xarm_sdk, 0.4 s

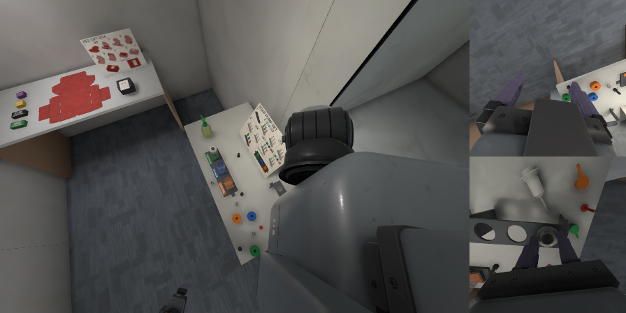R -143 -214 129, 0 0 -100, -78 63 0, 39. L 315 235 314, 0 0 -100, 0 -100 0, 94. Base. Head -80 66. Camera 170 -58 1072, 7 -40 -91, -98 -18 0
right.set_servo_cartesian([-143.1, -214.3, 128.9, -180.0, -0.3, -129.2])
right.set_gripper_position(353)
left.set_servo_cartesian([314.5, 235.2, 314.5, -180.0, 0.0, 0.0])
left.set_gripper_position(850)
base.move(0.0, 0.0, 0.0)
head.move(-79.9, 66.1)

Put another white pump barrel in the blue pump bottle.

right.set_servo_cartesian([-142.8, -214.3, 118.7, -180.1, -0.2, -129.2])
left.set_servo_cartesian([314.6, 235.0, 314.4, -180.0, 0.0, 0.0])
head.move(-79.8, 66.1)
